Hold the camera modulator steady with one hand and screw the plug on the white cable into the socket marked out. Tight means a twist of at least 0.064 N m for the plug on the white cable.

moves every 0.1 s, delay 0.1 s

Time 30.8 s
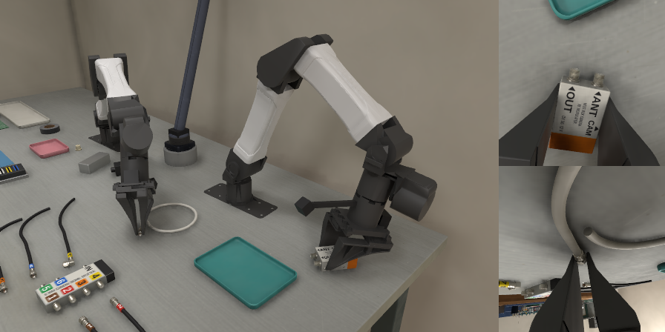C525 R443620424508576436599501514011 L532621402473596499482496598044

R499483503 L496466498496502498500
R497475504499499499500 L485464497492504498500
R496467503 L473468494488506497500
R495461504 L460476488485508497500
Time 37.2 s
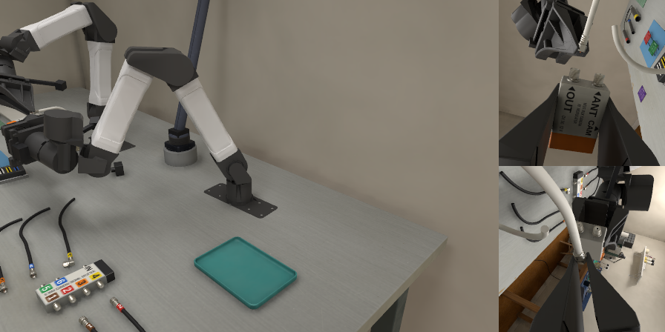C525 R367573478543539419553416487011 L370578465419491558496599511044

hold
hold
hold
hold
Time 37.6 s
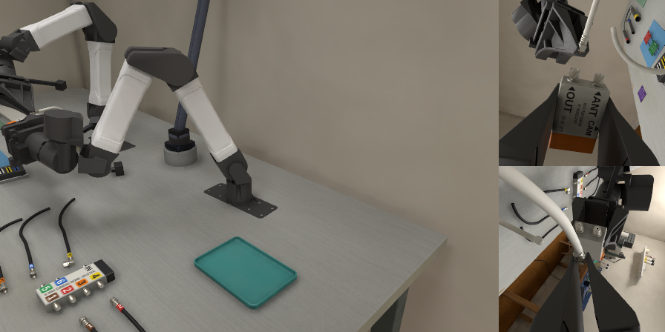C525 R367573478543539419553416487011 L370578465419491558496599511044

hold
hold
hold
hold
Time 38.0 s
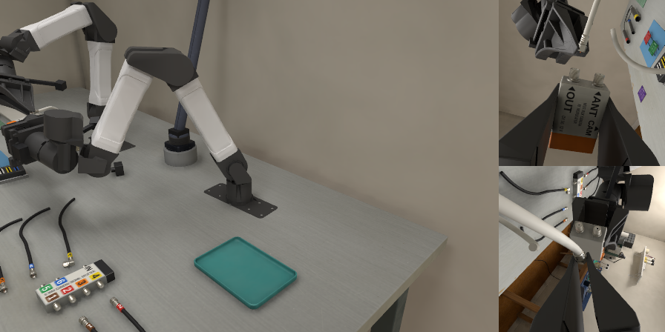C525 R367573478543539419553416487011 L370578465419491558496599511044

hold
hold
hold
hold
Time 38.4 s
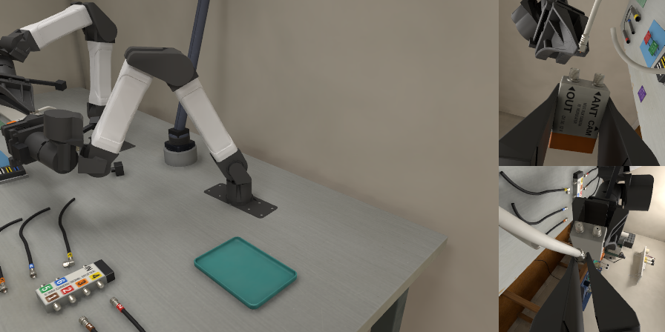C525 R367573478543539419553416487011 L370578465419491558496599511044

hold
hold
hold
hold
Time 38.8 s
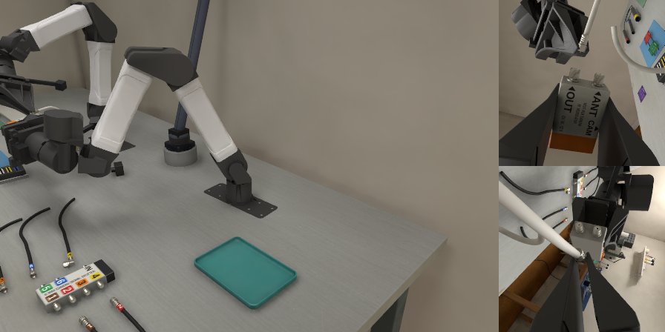C525 R367573478543539419553416487011 L370578465419491558496599511044

hold
hold
hold
hold
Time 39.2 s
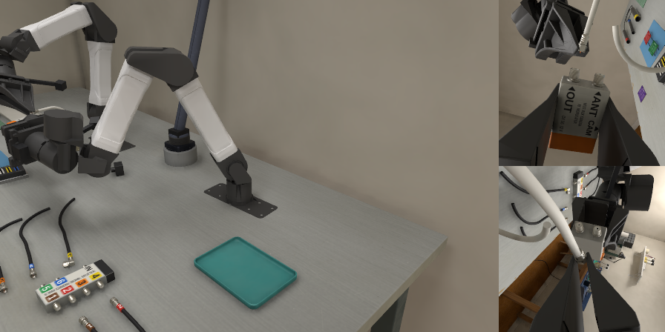C525 R367573478543539419553416487011 L370578465419491558496599511044

hold
hold
hold
hold
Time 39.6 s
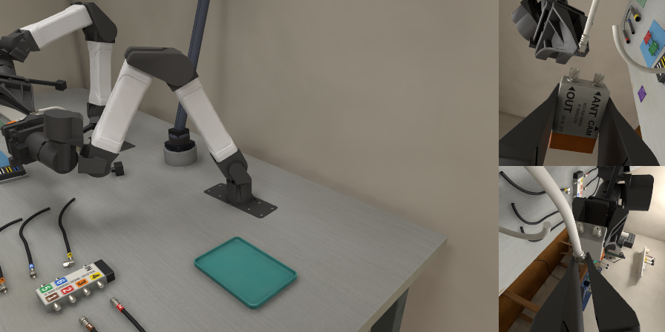C525 R367573478543539419553416487011 L370578465419491558496599511044

hold
hold
hold
hold
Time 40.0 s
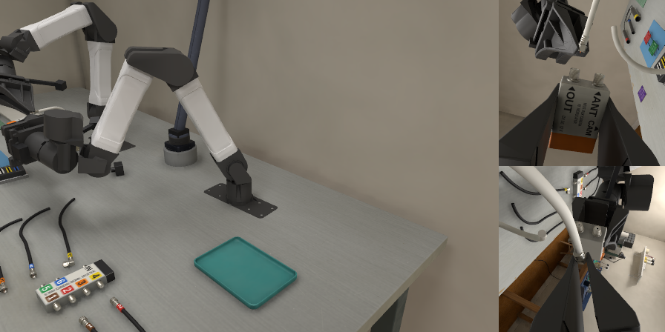C525 R367573478543539419553416487011 L370578465419491559496599511044

hold
hold
hold
hold
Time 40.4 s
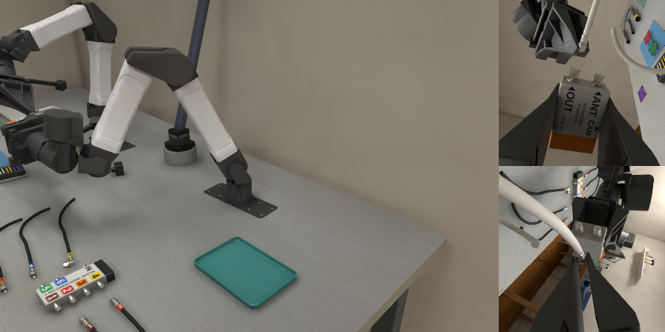C525 R367573478543539419553416487011 L370578465419491559496599511044

hold
hold
hold
hold
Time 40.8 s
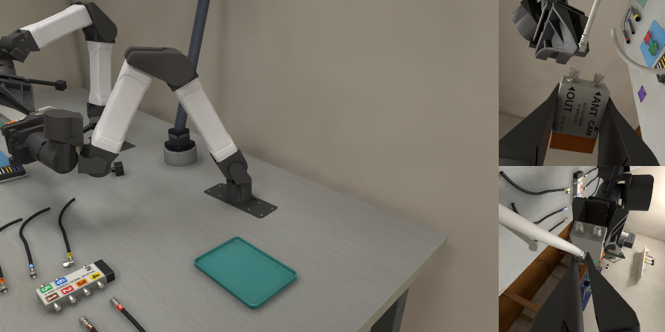C525 R367573478543539419553416487011 L370578465419491559496599511044

hold
hold
hold
hold
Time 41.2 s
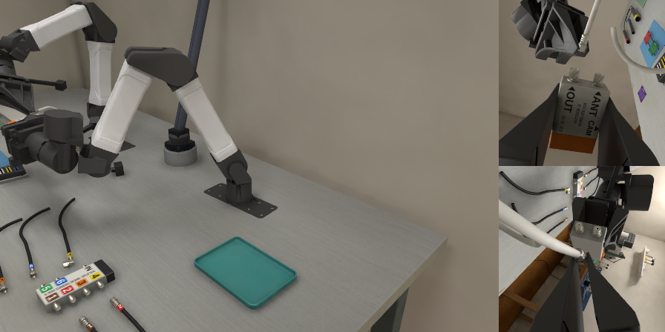C525 R367573478543539419553416487011 L370578465419491559496599511044

hold
hold
hold
hold
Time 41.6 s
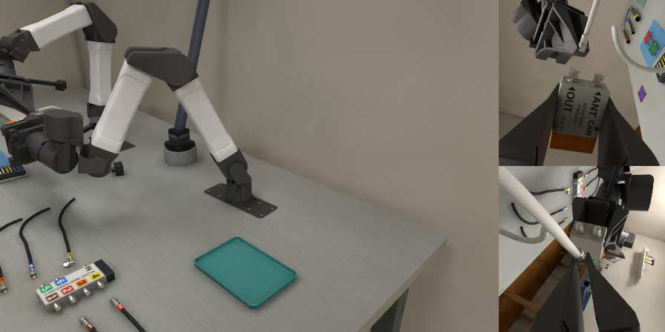C525 R367573478543539419553416487011 L370578465419491559496599511044

hold
hold
hold
hold
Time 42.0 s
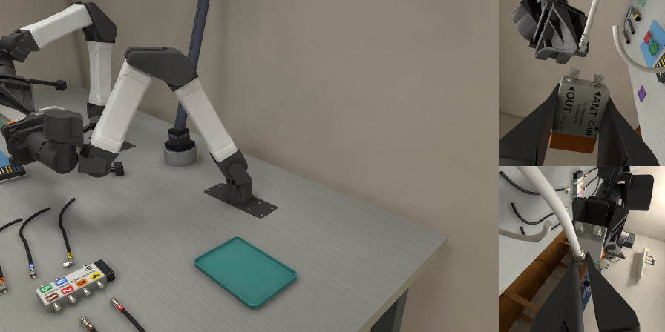C525 R367573478543539419552416487011 L370578465419491559496599511044

hold
R502494500509504504500
R504491499518509510500
R506486497518508519500
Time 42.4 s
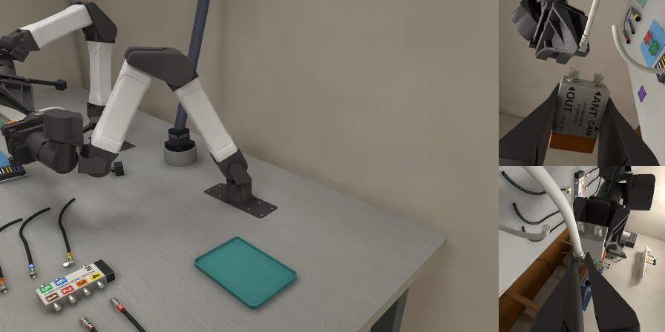C525 R368573478541543420553417483011 L370577465419491559496599511044

R510486497514503526500
R512487497512500531500
R513489497513499534500
R513493496513499536500
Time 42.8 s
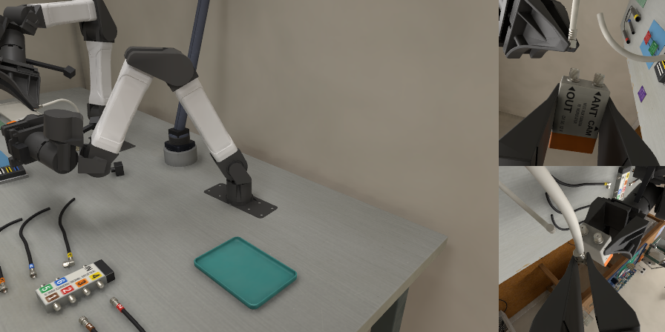C525 R371569478518570430574444462011 L370577465419491559496599511044

R514497497514500537500
R513500497514500537500
R511501497513499536500
R510501497512499534500
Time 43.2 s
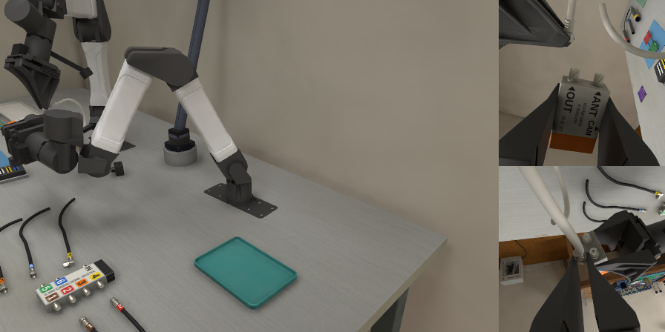C525 R376568477480582446590493456011 L370577465419491559496599511044

R510502498510499531500
R507502497509499527500
R505503498507499522500
R503502497504500514500
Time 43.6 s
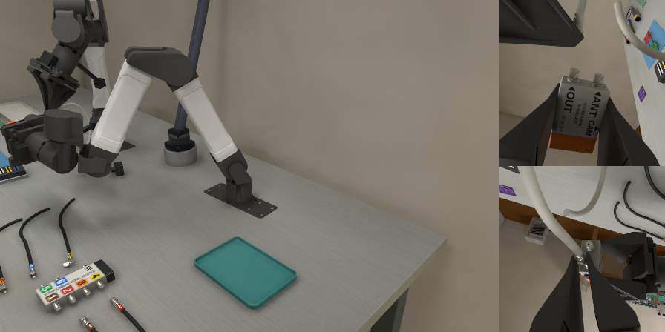C525 R379570477447574458584538460011 L370577465419491559496599511044

hold
R501499498500500502500
hold
hold
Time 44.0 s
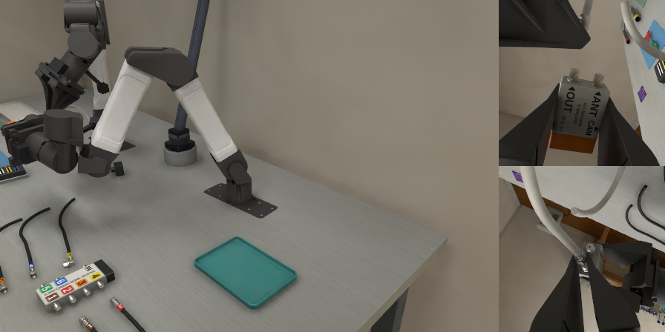C525 R380571476439569461579549462011 L370577465419491559496599511044

hold
hold
hold
hold
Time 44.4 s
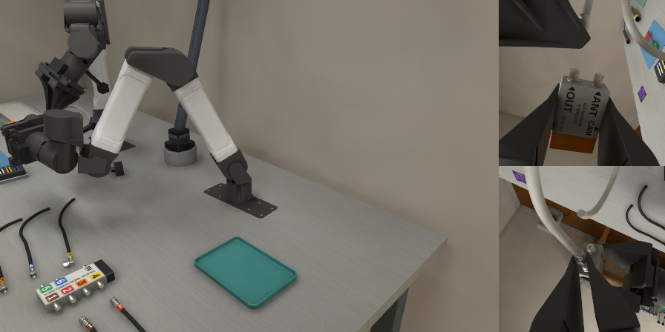C525 R380571476439569461579549462011 L370577465419491559496599511044

hold
hold
hold
hold
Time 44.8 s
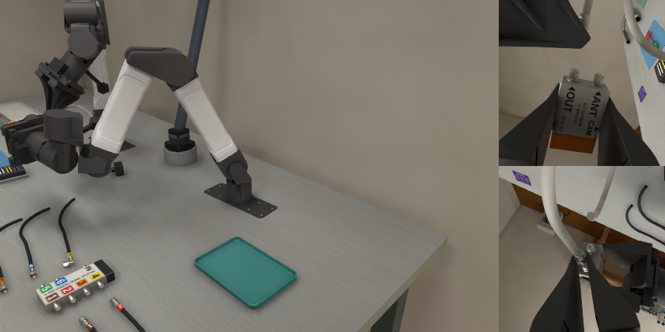C525 R380571477439569461579549462011 L370577465419491559496599511044

hold
hold
hold
hold
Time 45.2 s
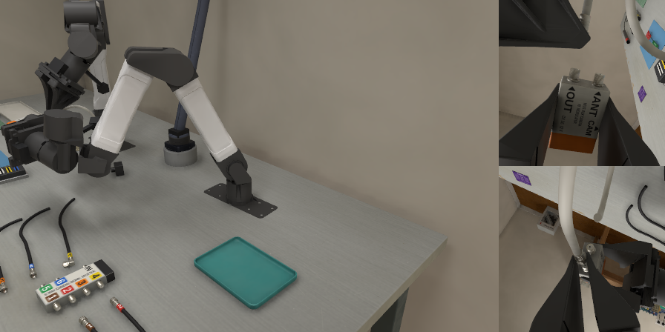C525 R380571477439569461579549462011 L370577465419491559496599511044

hold
hold
R499500495
R498501493499500500500
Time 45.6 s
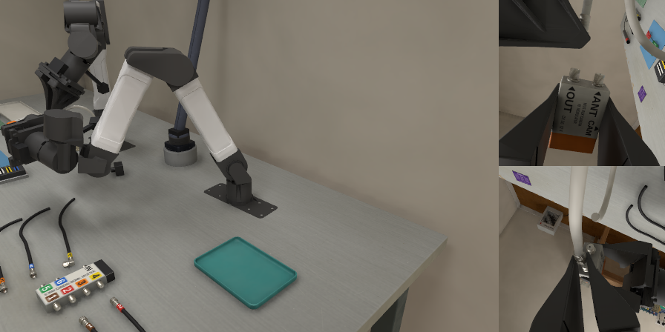C525 R380571477439569461579549462011 L370577465419491559496599511044

R498501491
R497500491
R496500491
R497500492
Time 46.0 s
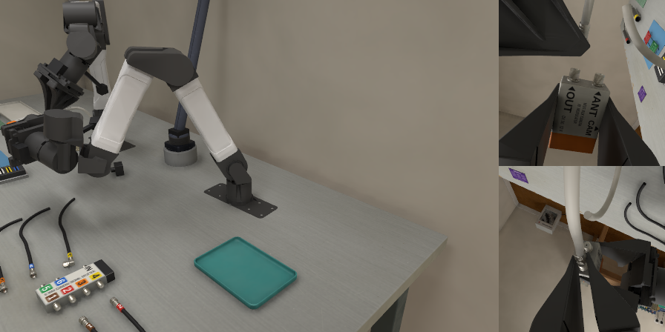C525 R379571475439569460579548462011 L370577465419491559496599511044

hold
hold
R499499496
hold
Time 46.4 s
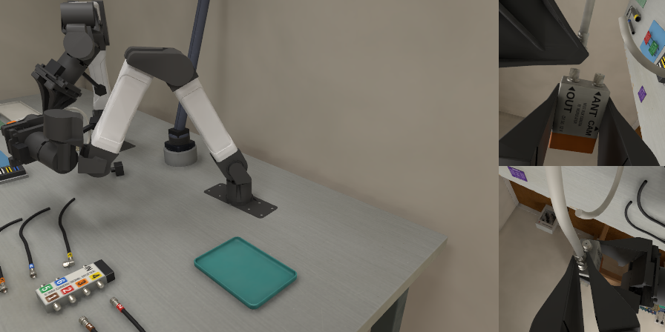C525 R379571473439568460579549462011 L370577465419491559496599511044

hold
hold
hold
hold
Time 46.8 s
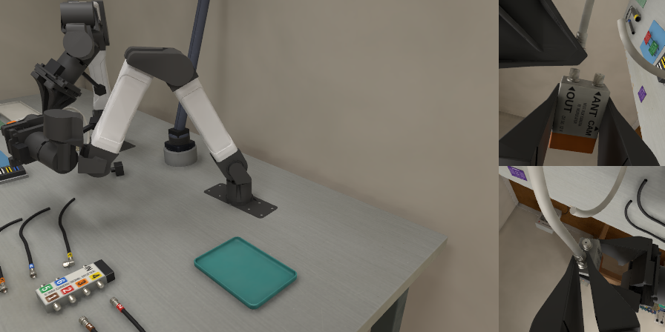C525 R379571473439568460579549462011 L370577465419491559496599511044

hold
hold
hold
hold
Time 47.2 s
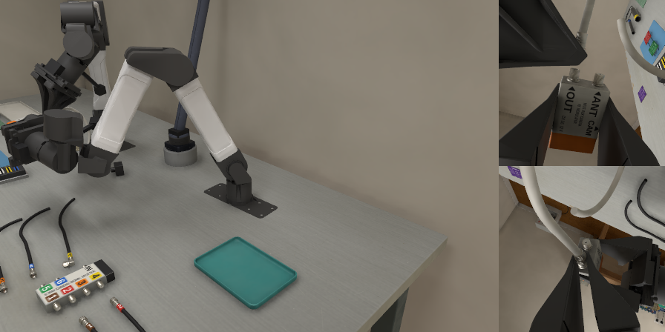C525 R379571473439568460579549462011 L370577465419491559496599511044

hold
hold
hold
hold
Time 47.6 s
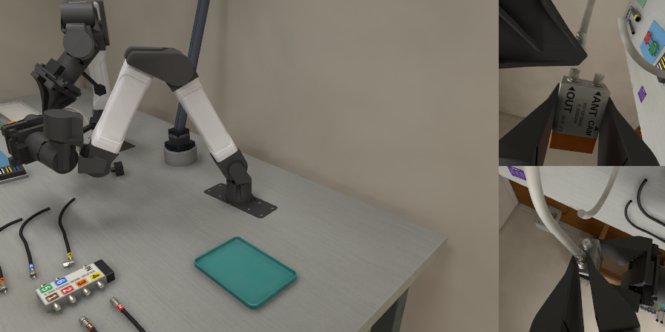C525 R379571473439568460579549462011 L370577465419491559496599511044

hold
hold
R497499499
R495498501
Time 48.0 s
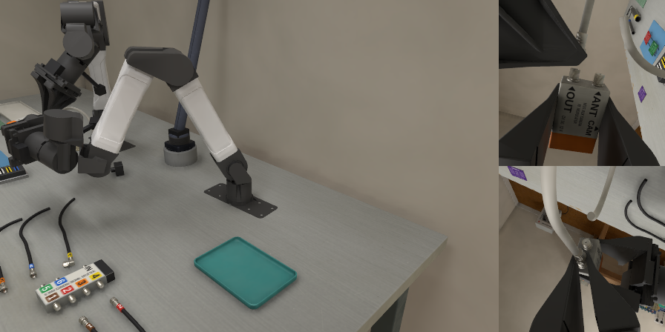C525 R379571473439568460579549462011 L370577465419491559496599511044

R495498500
R497498499
R498498499
hold
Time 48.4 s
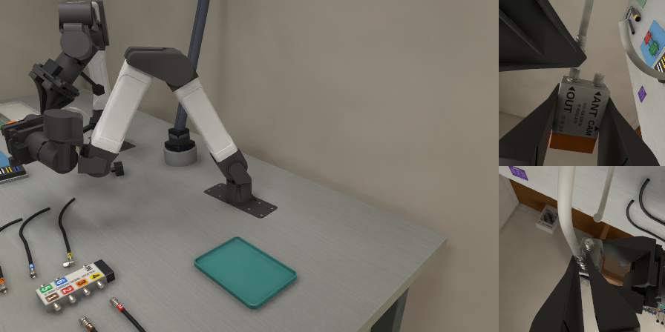C525 R378571473439568461579549462011 L370577465419491559496599511044

hold
hold
R498499497
R498499495
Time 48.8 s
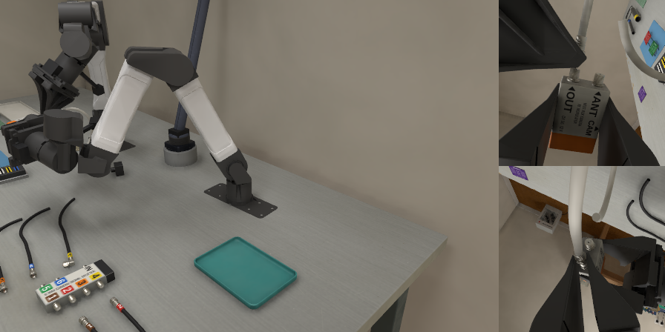C525 R377571473439568461579549462011 L370577465419491559496599511044

R498499494
R499500493
R498501492
R498501493
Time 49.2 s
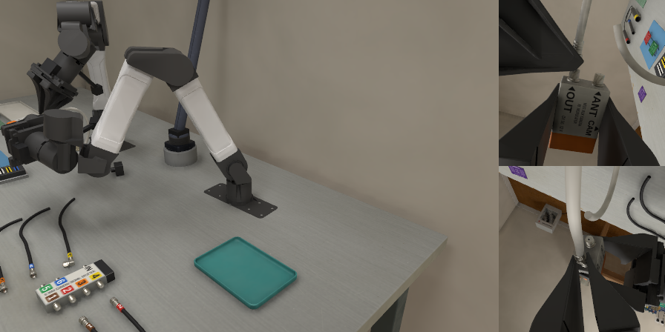C525 R377570472439568460579549462011 L370577465420491559496599511044

R498500493
R498499494
hold
hold
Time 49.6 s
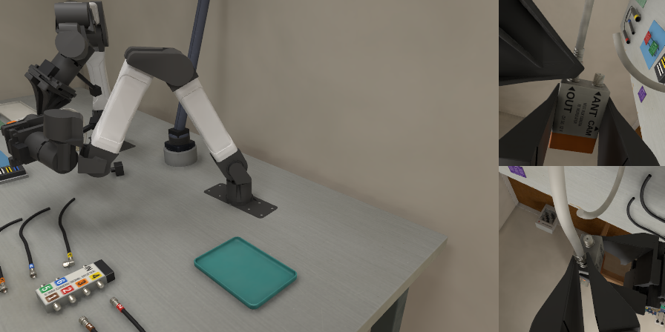C525 R376571471439569461579549462011 L370577465420491559496599511044

R499499496
hold
hold
hold
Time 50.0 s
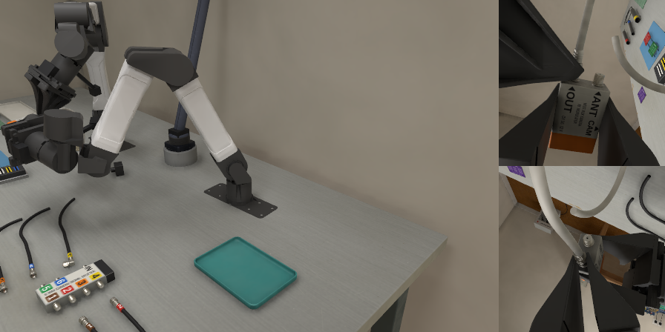C525 R377571471439569461579549463011 L371577465420491559496599511044

hold
hold
hold
hold
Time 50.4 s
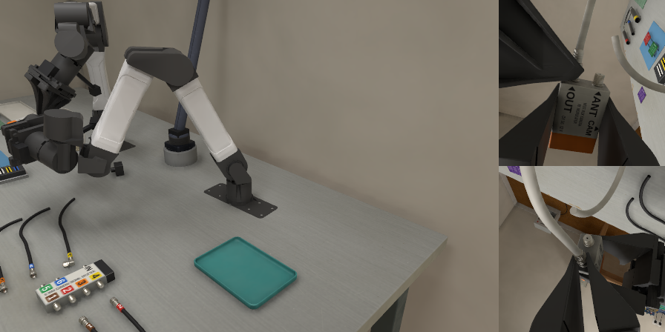C525 R376571471439569461579549463011 L371577465420491559496599511044

hold
hold
hold
hold
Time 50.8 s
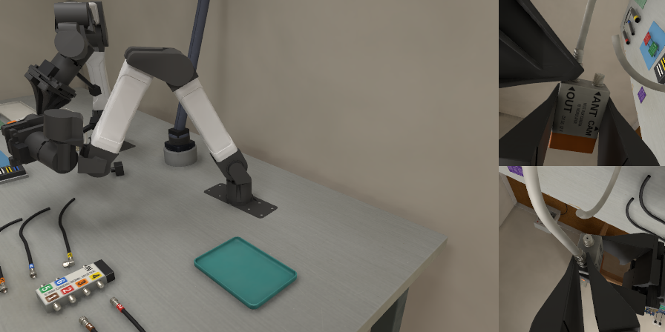C525 R376571471439569461579549463011 L371577465420491559496599511044

hold
hold
hold
R498498497494501488500
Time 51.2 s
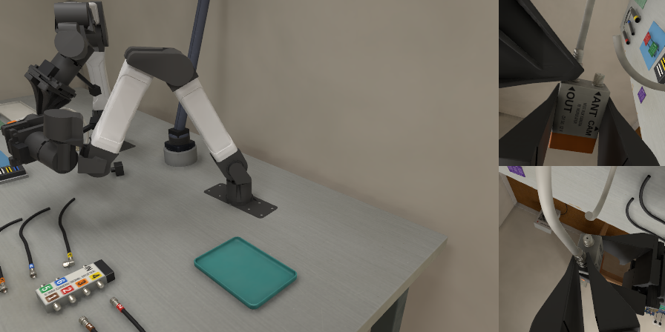C525 R376571471439569461579549463011 L371577465420491559496599511044

R497497497488501476500
R497497498484501466500
R498498498483501464500
R498498498483501464500 L499497501
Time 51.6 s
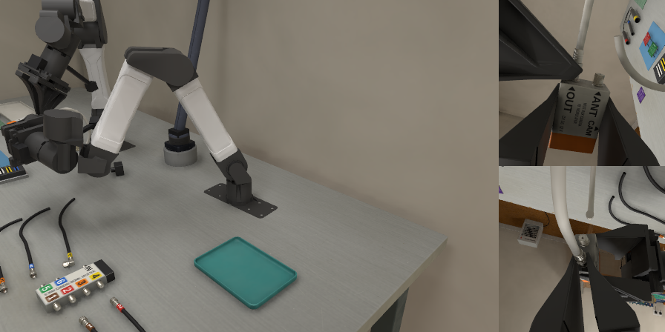C525 R376571471459578453589523460011 L371577465420491559497599511044

R499498498484501465500
R500497498484501465500
R500497498484501464500
R500497498484501464500 L499497501498500503500
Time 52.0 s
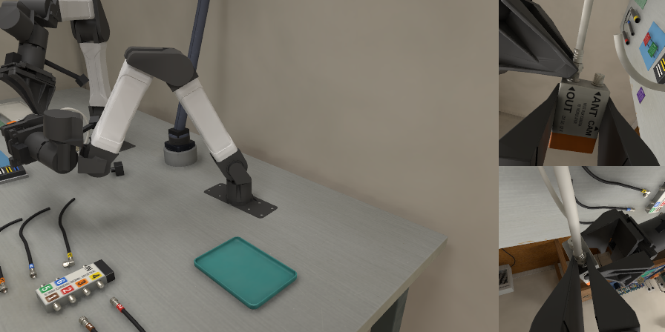C525 R376572470497578438587471460011 L370577465420491559497599512044

R500497497483502463500
R500497497483502463500
R500496497484501465500
R499496498489501477500
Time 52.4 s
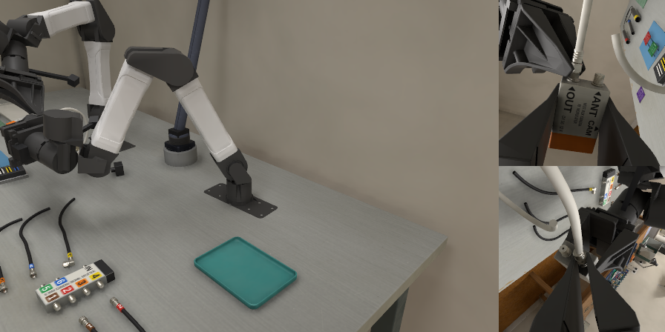C525 R376573470531557424561427470011 L370577465419491558497599512044

hold
hold
R499496499499501499500
hold
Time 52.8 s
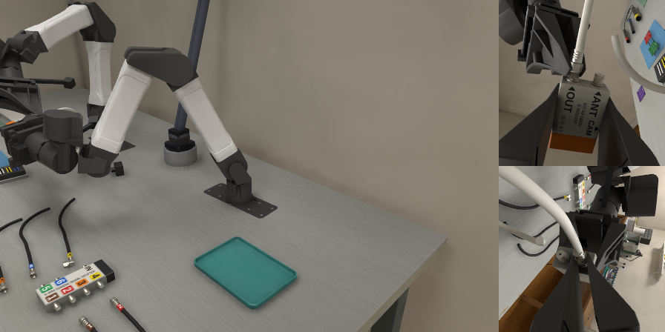C525 R377573470541544420545414476011 L370577464419491558497599512044

hold
hold
hold
hold
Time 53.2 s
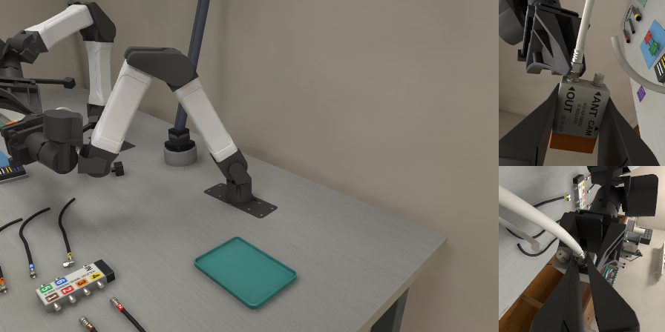C525 R377573470541544420545414476011 L370577464419491558497599512044

hold
hold
hold
hold
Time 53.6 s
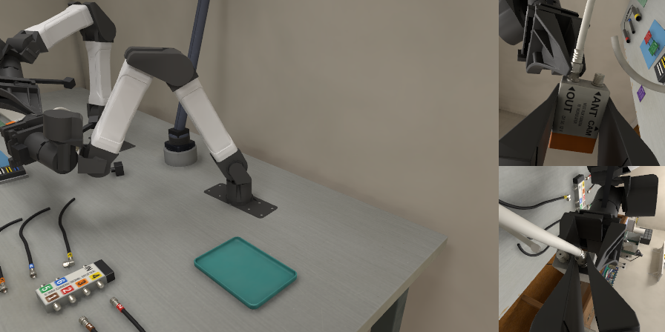C525 R377573470541544420545414476011 L370577464419491558497599512044

hold
hold
hold
hold
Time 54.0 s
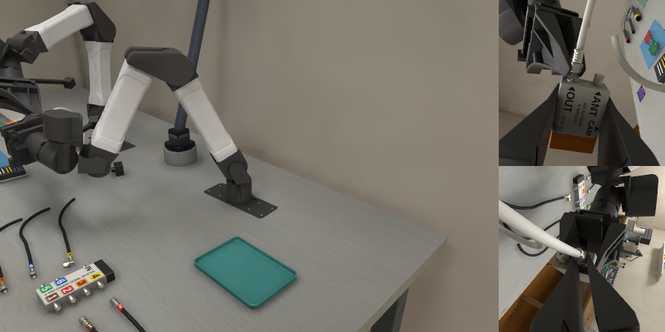C525 R377573470541544420545414476011 L370577464419491558497599512044

hold
hold
R499496500499501499510
R499497500500500503500
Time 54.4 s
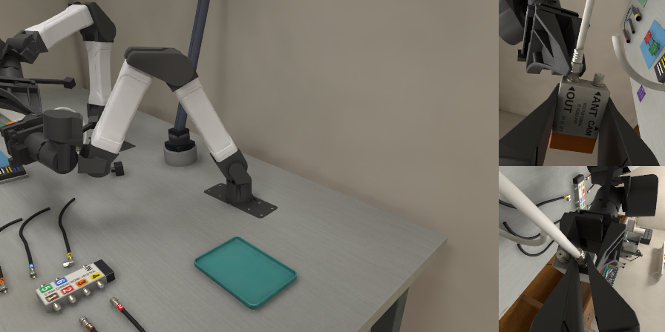C525 R377573470541544420545414476011 L370577464419491558497599512044

R500498501506499520500
R499497502512498539500
R500494502517497550500
R498496502520498553500
